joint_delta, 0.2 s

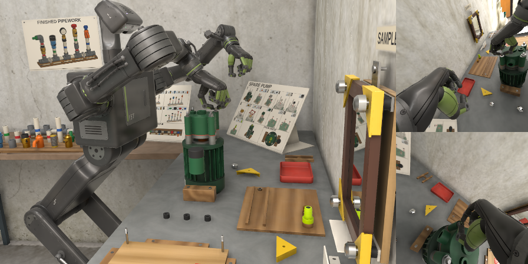R joints 117 14 -88 120 80 -89 98, 362 45 260, 0 1 -100, 99 17 0, 2, tips 17 34 106, 19 58 108, 7 45 63, -10 42 56, -22 42 51. L joints 115 86 -79 114 118 -75 4, 371 297 338, 0 -26 -97, -82 55 -15, 8, tips 18 -30 106, 18 -64 108, 6 -44 74, -10 -40 66, -22 -39 60. Torso joints 325. Base. Camera 724 -1033 487, -36 90 -25, 93 36 -5

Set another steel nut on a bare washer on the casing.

R498500497502497501502498t501505498i501494497m500500500r500500500l501499500 L500500500500500500500501t500500500i500500500m500500500r500500500l500500500 B500500500
